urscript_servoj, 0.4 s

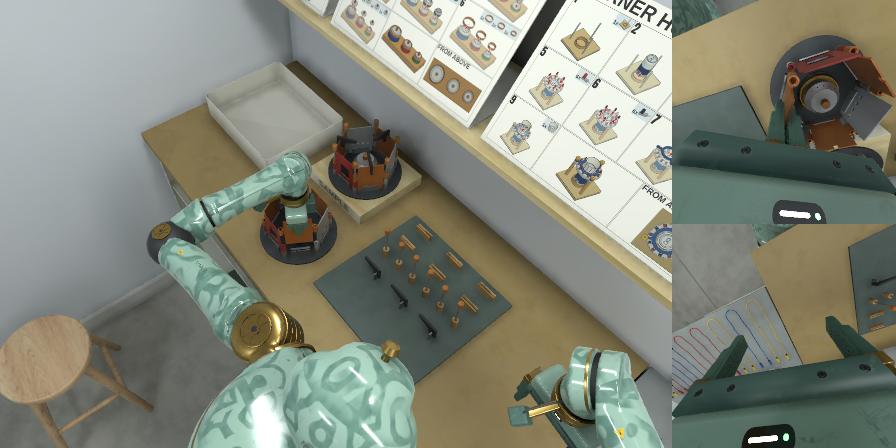R joints 133 28 -94 105 -96 116 -142, 402 -89 323, 0 0 -100, 0 100 0, 110. L joints 118 115 -102 113 126 -121 21, 262 573 119, 0 0 -100, 33 94 0, 2. Torso joints 302. Base. Camera 21 -150 1169, 25 53 -81, 90 -45 -1
servoj([2.3201, 0.4864, -1.6346, 1.8243, -1.6758, 2.0257, -2.4733]) # right
rq_move(0) # right
servoj([2.0578, 2.0037, -1.7881, 1.9690, 2.2040, -2.1139, 0.3603]) # left
rq_move(250) # left
set_torso([0.302])
set_base([0.000, 0.000, 0.0000])

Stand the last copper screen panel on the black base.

servoj([2.0723, 2.0101, -1.8605, 1.9603, 2.1274, -2.0321, 0.3064]) # left
rq_move(255) # left
set_base([0.000, 0.000, 0.0001])
